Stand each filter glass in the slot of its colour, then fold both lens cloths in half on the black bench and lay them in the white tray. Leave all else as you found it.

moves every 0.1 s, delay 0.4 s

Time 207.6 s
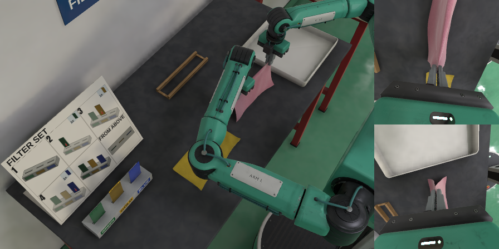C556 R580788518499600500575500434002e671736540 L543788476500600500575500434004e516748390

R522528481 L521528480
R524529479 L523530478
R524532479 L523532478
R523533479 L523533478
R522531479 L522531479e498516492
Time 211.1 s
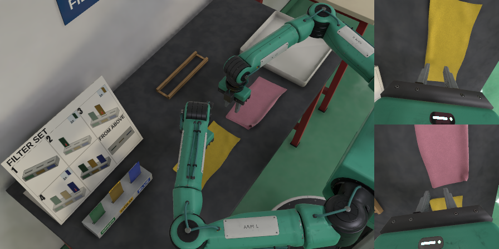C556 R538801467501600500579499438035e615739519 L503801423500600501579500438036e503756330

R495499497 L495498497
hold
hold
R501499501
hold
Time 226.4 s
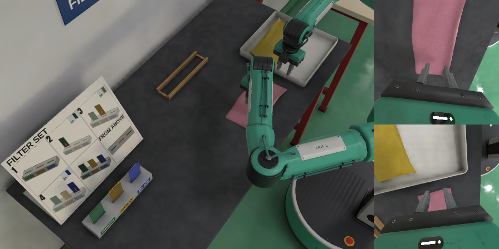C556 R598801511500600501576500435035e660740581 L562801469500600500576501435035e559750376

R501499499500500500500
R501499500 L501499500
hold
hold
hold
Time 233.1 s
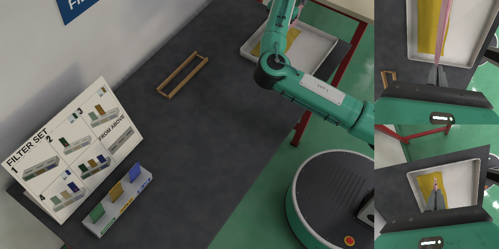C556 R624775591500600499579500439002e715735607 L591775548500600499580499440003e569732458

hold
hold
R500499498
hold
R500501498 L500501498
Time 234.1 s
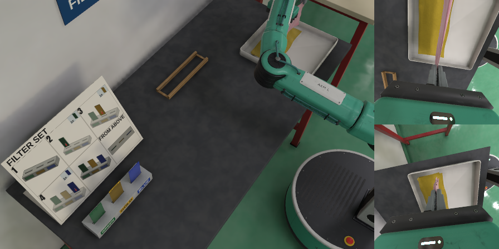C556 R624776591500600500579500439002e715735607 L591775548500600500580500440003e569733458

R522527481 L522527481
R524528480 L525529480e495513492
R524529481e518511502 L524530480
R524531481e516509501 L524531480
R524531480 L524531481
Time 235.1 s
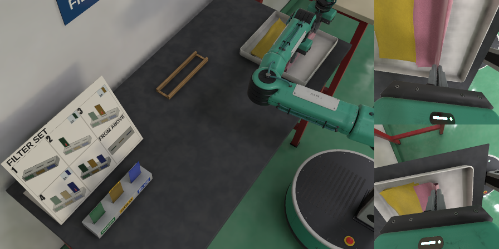C556 R643807575500600500579501439002e731748608 L611806532500600500580500440003e564749451

R504501496 L504503495
R502500497
hold
hold
hold
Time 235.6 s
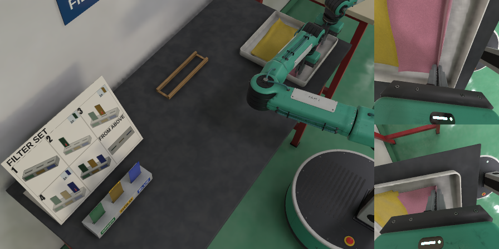C556 R651814569500600500579500439002e735750608 L618814526500600500580500440003e564753451

hold
L500499498
R499498498 L500499497
L500499497
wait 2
R502499498500500500515 L501499498500500500515
R503499497 L503499497
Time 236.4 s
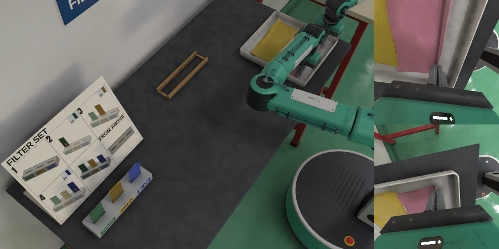C556 R651814568500600500579500439002e734750608 L618814525500600500580500440003e563753450

R504498496 L505498495
R506495494 L506495494
R509489492 L508489492
R510482491 L510482491
R507471494 L507471494
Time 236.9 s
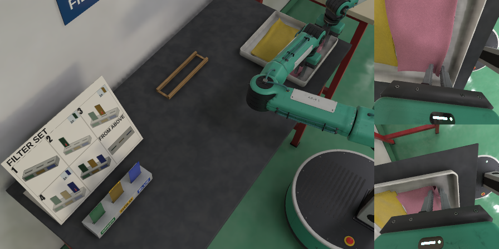C556 R651814568500600500579500439017e735750608 L619814525500600500580500440018e563753450

R501462498500500500540 L501463499500500500540
R493456504500500500540e495482500 L492457505500500500540
R486455510500500500540e490481500 L486455510500500500540
R481455513500500500521e486482500 L482455513500500500525
R480458514 L480458514
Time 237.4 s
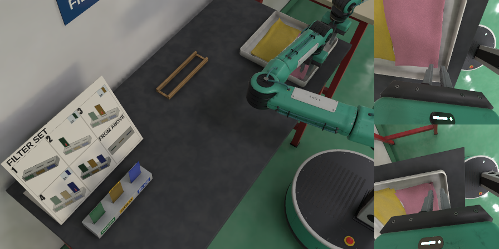C556 R655803565499600500579500439018e738746608 L622803522500600500580500440018e563746450

R485468511 L484469511
R490479506 L490480506
R496490502 L496490502
hold
R500499499 L500499499
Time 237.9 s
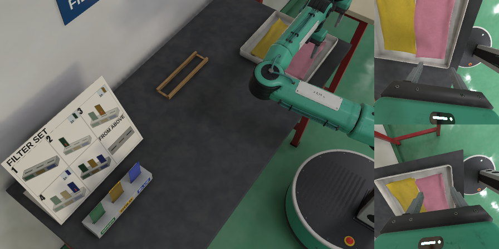C556 R646780572499600500579501439069e732737608 L614780528500600500580500440070e564735451

hold
hold
hold
hold
hold
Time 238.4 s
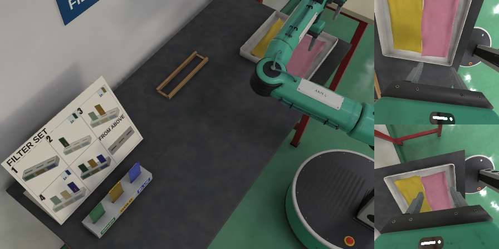C556 R645776573499600500579501439069e730736608 L612776530500600500580500439070e565734451

hold
hold
hold
hold
hold
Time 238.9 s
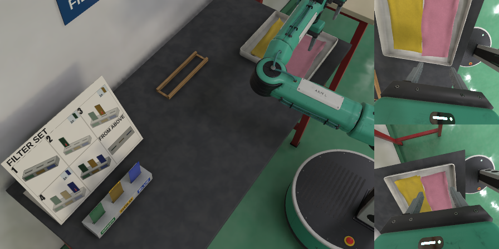C556 R645777573499600500579501439069e730736608 L612776530500600500580500440070e565734451

done
